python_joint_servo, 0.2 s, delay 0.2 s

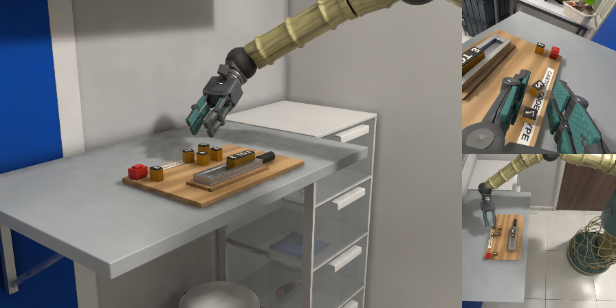R joints 106 7 19 49 40 -70 67, 991 -7 96, -7 84 -54, 100 8 0, 37. Torso joints 651. Camera 184 1013 402, 55 -78 -28, -82 -58 -1
arm.servo_j([1.851, 0.114, 0.326, 0.849, 0.706, -1.218, 1.172])
arm.gripper.move(0.037)
torso.move(0.651)

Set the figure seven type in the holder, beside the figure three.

arm.servo_j([1.838, 0.116, 0.328, 0.854, 0.709, -1.201, 1.162])
